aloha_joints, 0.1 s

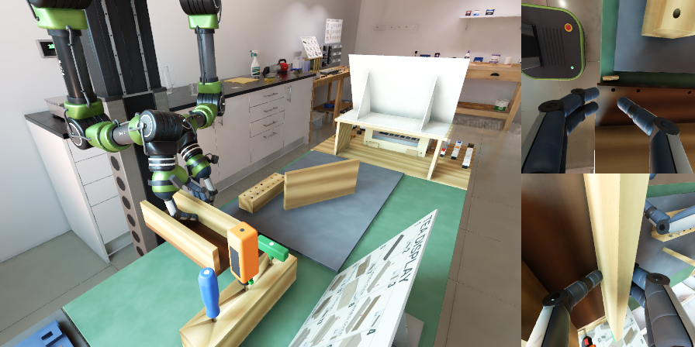R joints -5 -13 120 -18 -95 -80, 434 -175 116, 28 39 -88, 0 92 40, 13, tips 0 -16 145, 12 13 147, -12 15 147. L joints -61 -8 104 -42 -72 -117, 345 -74 62, 14 -1 -99, 99 -4 14, 26, tips 0 22 145, 12 -21 147, -12 -21 147. Torso joints 727. Base. Camera 932 -538 534, -55 70 -46, 79 61 -1
[-1.060, -0.131, 1.816, -0.731, -1.254, -2.038, 0.20, 0.000, 0.022, 0.145, 0.012, -0.021, 0.147, -0.012, -0.021, 0.147, -0.086, -0.227, 2.101, -0.318, -1.663, -1.397, 0.10, 0.000, -0.016, 0.145, 0.012, 0.013, 0.147, -0.012, 0.015, 0.147, 0.727, 0.000, 0.000, 0.000]

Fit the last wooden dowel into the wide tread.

[-1.060, -0.132, 1.826, -0.730, -1.262, -2.046, 0.21, 0.000, 0.023, 0.145, 0.012, -0.021, 0.146, -0.012, -0.021, 0.147, -0.086, -0.227, 2.101, -0.316, -1.663, -1.397, 0.00, 0.000, -0.010, 0.144, 0.012, 0.009, 0.145, -0.012, 0.009, 0.145, 0.727, 0.000, 0.000, 0.000]
